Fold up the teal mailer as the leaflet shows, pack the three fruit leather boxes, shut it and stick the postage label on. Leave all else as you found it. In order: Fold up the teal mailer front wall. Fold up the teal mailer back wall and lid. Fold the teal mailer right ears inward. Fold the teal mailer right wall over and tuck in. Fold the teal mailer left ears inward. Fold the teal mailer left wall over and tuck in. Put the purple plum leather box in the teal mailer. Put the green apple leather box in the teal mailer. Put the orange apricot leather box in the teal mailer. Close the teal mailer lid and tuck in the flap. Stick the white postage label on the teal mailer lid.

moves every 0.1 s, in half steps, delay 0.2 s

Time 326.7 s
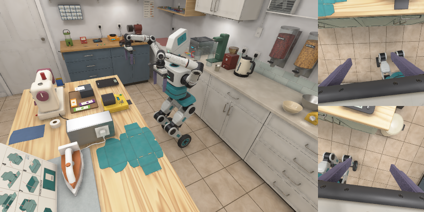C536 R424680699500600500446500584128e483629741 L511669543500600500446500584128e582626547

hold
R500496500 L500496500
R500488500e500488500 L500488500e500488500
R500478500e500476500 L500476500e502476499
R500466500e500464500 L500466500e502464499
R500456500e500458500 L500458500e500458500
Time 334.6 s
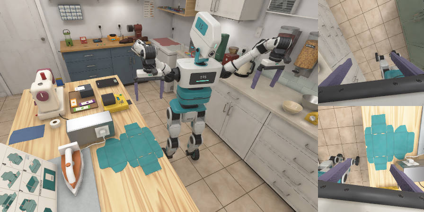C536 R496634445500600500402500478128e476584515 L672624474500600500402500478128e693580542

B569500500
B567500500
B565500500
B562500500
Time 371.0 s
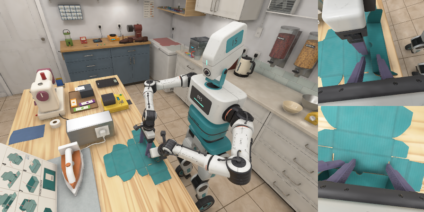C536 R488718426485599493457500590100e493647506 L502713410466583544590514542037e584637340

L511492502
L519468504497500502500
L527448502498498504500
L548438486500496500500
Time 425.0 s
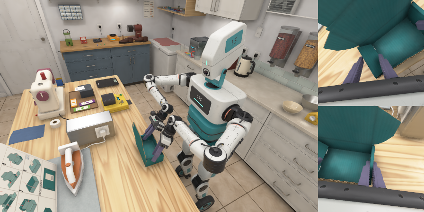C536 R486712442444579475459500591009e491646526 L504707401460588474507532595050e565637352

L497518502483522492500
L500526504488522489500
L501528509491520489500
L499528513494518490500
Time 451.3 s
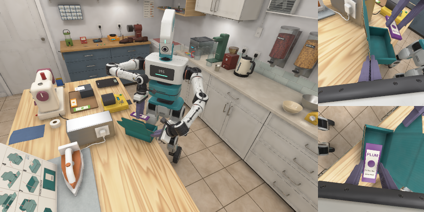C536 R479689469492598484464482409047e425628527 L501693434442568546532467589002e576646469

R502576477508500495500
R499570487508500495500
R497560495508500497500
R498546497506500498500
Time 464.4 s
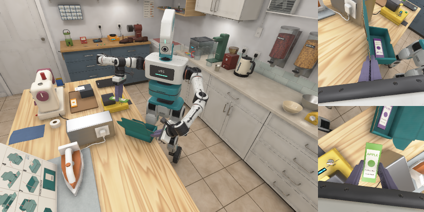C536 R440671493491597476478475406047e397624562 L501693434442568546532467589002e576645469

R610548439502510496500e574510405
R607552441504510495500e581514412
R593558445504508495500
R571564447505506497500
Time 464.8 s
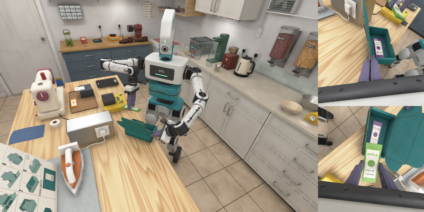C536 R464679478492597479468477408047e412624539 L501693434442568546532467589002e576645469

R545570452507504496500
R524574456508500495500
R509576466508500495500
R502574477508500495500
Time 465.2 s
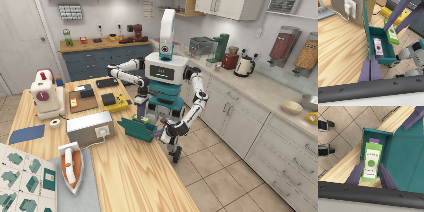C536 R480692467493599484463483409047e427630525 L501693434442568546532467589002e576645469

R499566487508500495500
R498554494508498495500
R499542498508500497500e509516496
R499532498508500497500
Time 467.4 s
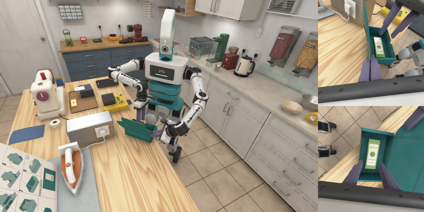C536 R478693467495599485463484409054e427632525 L501693434442568546532467589002e576645469

R387436565494510499500
R381442567496510498500
R380452572497510499500
R380464579498512501500e438500618
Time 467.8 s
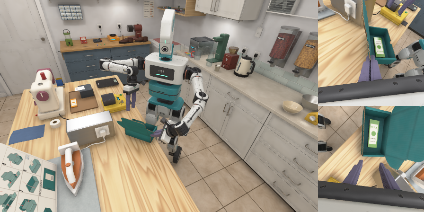C536 R457677482493597476458475413054e408625543 L501693434442568546532467589002e576646469

R381478588501514502500e449508623
R382490595504516502500e459514629
R384502601506516506500
R388510603507516507500
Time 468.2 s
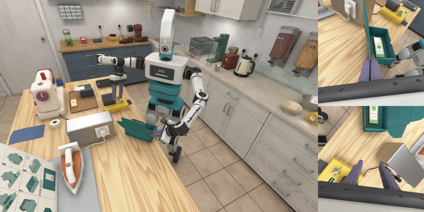C536 R431670500490596474450473418054e394625569 L501693434442568546532467589002e576645469

R388514603507518507500
R384518601508518505500
R379520589509520503500
R374522574511520502500
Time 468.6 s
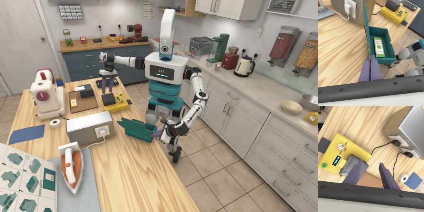C536 R407672521483596479441473424054e390631597 L501693434442568546532467589002e576645469

R374526555512520500500
R373530539512520497500
R374530522514522496500
R375530509513522494500
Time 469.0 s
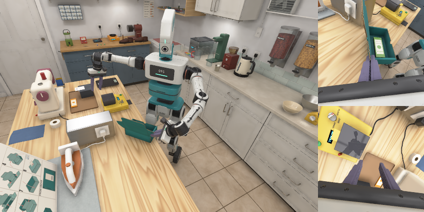C536 R380677536481598489430479431054e392636614 L501693434442568546532468589002e576645469

R375532502513520494500
R377532501513520494500e490488428
R390530499511518495500
R408522497509516496500
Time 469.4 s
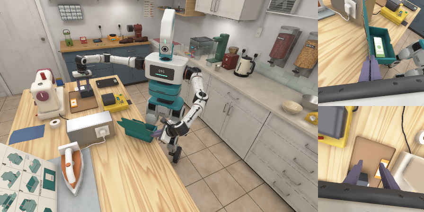C536 R353683538487599501420490441054e390636606 L501693434442568546532467589002e576645469

R422520498508512497500
R430518498506510498500
R441516497506510498500
R453512497506508501500
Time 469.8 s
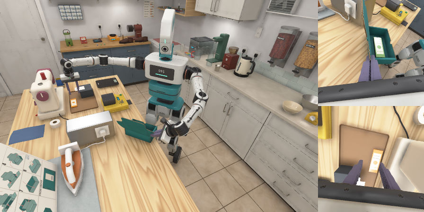C536 R334688538493599509413498450054e389634588 L501693434442568546532467589002e576645469

R473508498504504502500
hold
hold
hold
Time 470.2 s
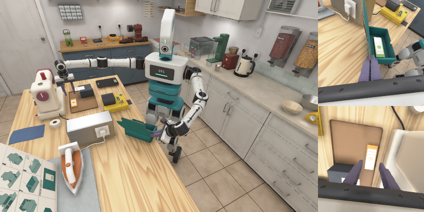C536 R326690538495599512411501455054e392632571 L501693434442568546532467589002e576645469

R496516505500500500460
R493534512
R489552519
R487566525
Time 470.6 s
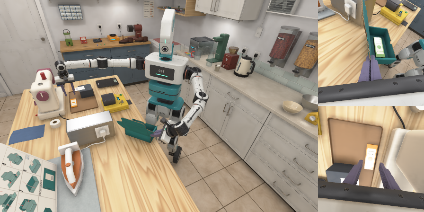C536 R325692539494599512411500455054e392633571 L501693434442568546532467589002e576645469

R487572528
R487568525
R490552518501500502500
R495536508
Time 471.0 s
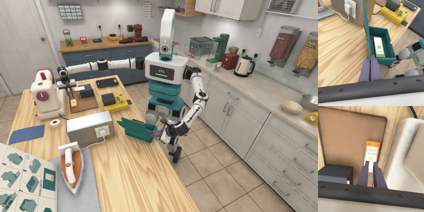C536 R323707544494599512411500455014e391639574 L501693434442568546532467589002e576645469

R498526501
R500522500
R500514500
R501508502
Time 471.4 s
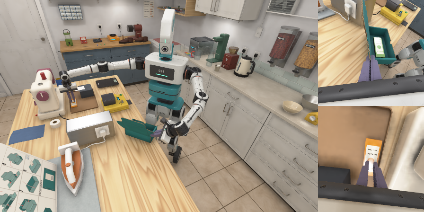C536 R322715546494599513411500454014e391643575 L501693434442568546532467589002e576645469

R507508503
R514508507
R521508510e493494548
R519508511
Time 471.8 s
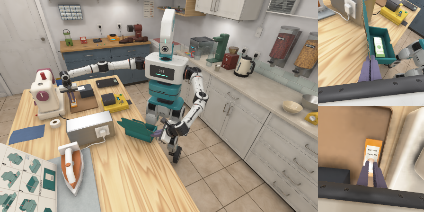C536 R322715546493599512411499454014e391644576 L501693434442568546532467589002e576645469

R518508513
R516508511
R511508510
R505504504
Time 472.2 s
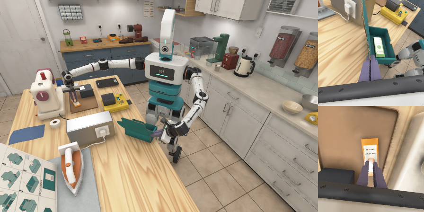C536 R326715548493599512411499454014e389642585 L501693434442568546532467589002e576646469

R503488501499500498500
R503466498495500496500
R502450489486500493500
R503452482478500488540
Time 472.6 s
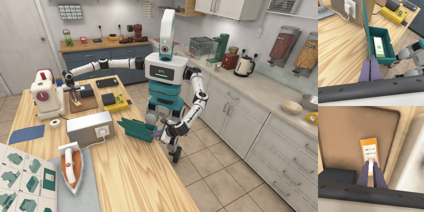C536 R327713548494599511411500454014e389642588 L501693434442568546532467589002e576646469

R501472487485500491540
R501492494495500496540
R501500497500500500540
R500500500500500500540
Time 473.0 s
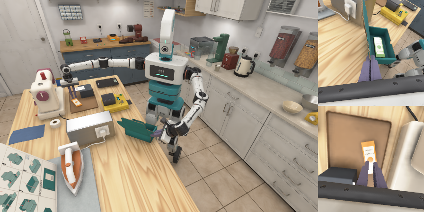C536 R328705546500600500411500454014e389640589 L501693434442568546532468589002e576646469

R498500501500500500520
hold
hold
hold
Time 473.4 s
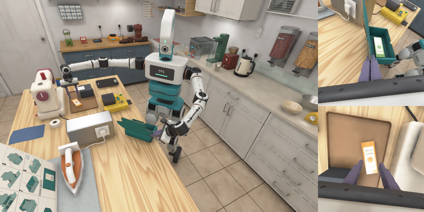C536 R327705546500600500411500454054e389640588 L501693434442568546532467589002e576646469

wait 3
R504516500500478500500
R508534497500458500500
R509542499500460500500
R506542498500472500500
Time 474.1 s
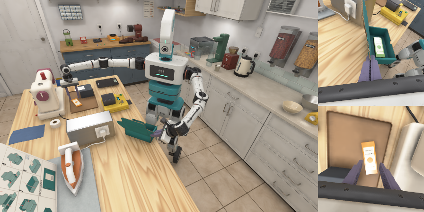C536 R328706545500600500414500449055e389640589 L501693434442568546532467589002e576646469

R502538499500486500500
R500534500500496500460
R500520500500500500460
R500506500500500500460
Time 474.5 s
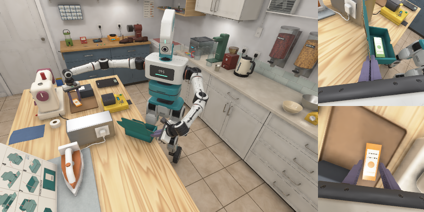C536 R329715545500600500428500431055e389643590 L501693434442568546532467589002e576646469

R500500500500500500460
R500500500500500500490
R500500500500500500490
R500500500500500500490
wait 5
R500480500
R500456500
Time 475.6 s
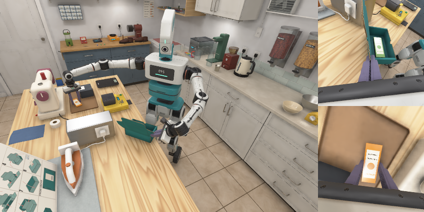C536 R329718545500600500428500431047e389644589 L501693434442568546532467589002e576646469

R500422500
R503398501
R511386498501500502500e501460509 Le500498500
R524390497499498503500
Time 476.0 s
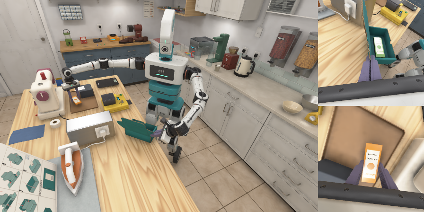C536 R329708545500600500428500431047e389641590 L501693434442568546532467589002e576646469

R547418496498494504500
R569452493497492507500
R583468492495492508500
R600474488494490509500
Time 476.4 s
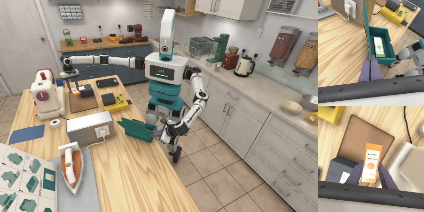C536 R335686544497600499429497429047e389635596 L501693434442568546532467589002e576645469

R616480485492488510500
R630482483492488510500
R635480480492488510500
R635482470491486508500
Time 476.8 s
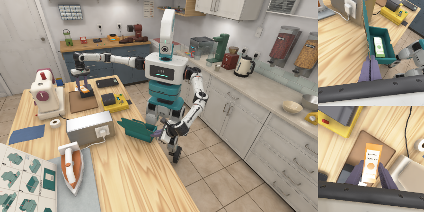C536 R355679542488599494435487425047e392636612 L501693434442568546532467589002e576645469

R633482460492486505500
R630484443494486502500
R625486429494488499500e482482428
R618488417495488496500e483472407
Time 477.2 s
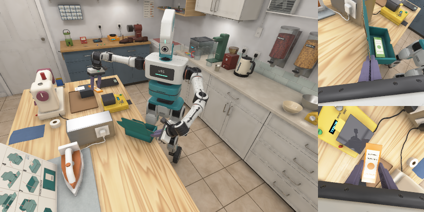C536 R384675536480597486444477420047e393637616 L501693434442568546532468589002e576645469

R614486408493488493500e489472391
R611490403494488490500e498474382
R607490400494490490500
R608494402495490492500
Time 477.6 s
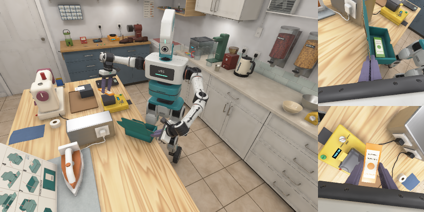C536 R410671519482596480451474417047e389631596 L501693434442568546532468589002e576645469

R610502405497490492500
R612512411498490494500
R612520419500492496500e547490392
R610530427501494497500e556492398
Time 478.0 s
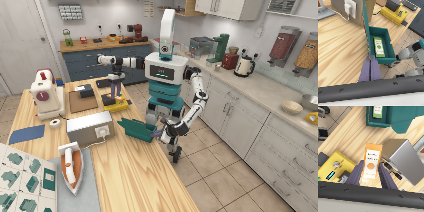C536 R433670498489597477456474414047e393627569 L501693434442568546532467589002e576645469

R609538433502494499500
R609546437502494499500
R608552442504494500500
R596556446506496498500
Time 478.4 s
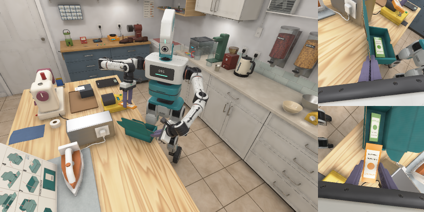C536 R457676482492597478460476412047e406625545 L501693434442568546532467589002e576645469

R578564448506496498500
R551568450508498497500
R530572454507498496500e543532470
R512574464508500495500
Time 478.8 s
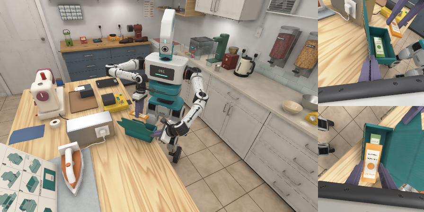C536 R478688471492598483463481409047e423630528 L501693434442568546532467589002e576645469

R504574473510500494500
R500564486510500494500
R498550494509500496500
R498536497508500497500
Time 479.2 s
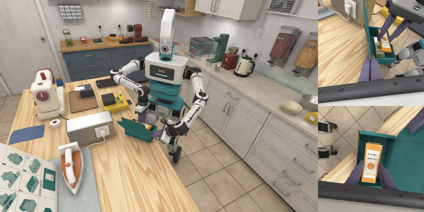C536 R482704463496599490463489408047e432638522 L501693434442568546532467589002e576645469

R501528497507500496500
R499518498
R500508500502500499500
hold
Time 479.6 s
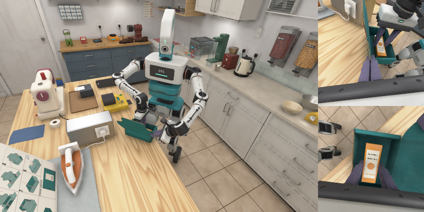C536 R481712462499600497462497407047e434643521 L501693434442568546532467589002e576645469

hold
R500504500500500500510
R500504500500500500507
hold
hold
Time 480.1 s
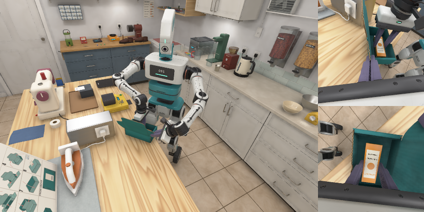C536 R482713461499600498462498407047e435644521 L501693434442568546532468589002e576645469

R500492500498500501500
R499470503495500503500
R498442508491500504500
R493416523484500505500e462448519
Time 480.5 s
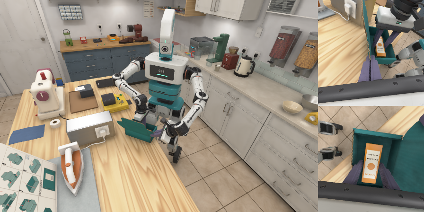C536 R482713462499600498463498407054e435644521 L501693434442568546532467589002e576645469

R481402536483500506491 L500500500496500500500
R454402544485500507500 L502500503484500505500
R431412537 L505500508478500510500
R409426518504500500500 L506500510474500512500
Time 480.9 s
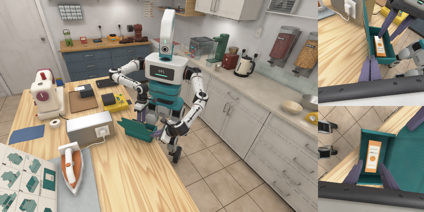C536 R480696466495599487463486408054e427634525 L501693434442568545532469589002e577645469

R402442492514500496500 L505500511473500510500
R413456461519502493500 L504502509474500512500
R432468442519502493500 L504502507479502509500
R454480444516502495500 L502502503489502505500
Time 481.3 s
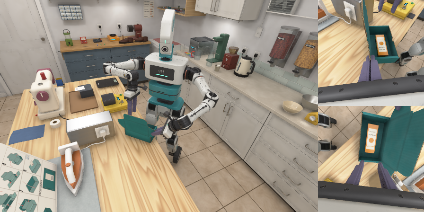C536 R462679470495599487463486408045e416627534 L502693436437571531533489594002e595647471

R471488459512502497500 L501502502
R487494480
hold
R499500498
